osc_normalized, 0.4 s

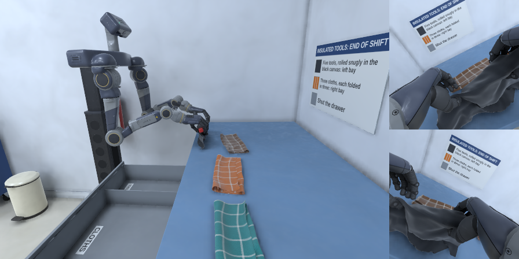R 540 -79 920, 43 25 -86, 89 0 45, 23, tips 14 29 123, 22 69 126, 4 65 124, -12 63 122, -27 65 109. L 538 62 919, 37 -25 -89, -92 0 -38, 20, tips 15 -29 124, 21 -64 125, 4 -64 125, -13 -65 121, -27 -67 109. Base. Camera 631 -1213 1282, -12 95 -30, 99 11 -4

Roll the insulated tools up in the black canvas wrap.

[0.007, 0.001, 0.020, 0.000, 0.000, 0.000, 0.83, 0.000, 0.000, 0.000, 0.000, 0.000, 0.000, 0.000, 0.000, 0.000, 0.000, 0.000, 0.000, 0.000, 0.000, 0.000, 0.006, 0.000, 0.016, 0.000, 0.000, 0.000, 0.57, 0.000, 0.000, 0.000, 0.000, 0.000, 0.000, 0.000, 0.000, 0.000, 0.000, 0.000, 0.000, 0.000, 0.000, 0.000, 0.000, 0.000, 0.000]
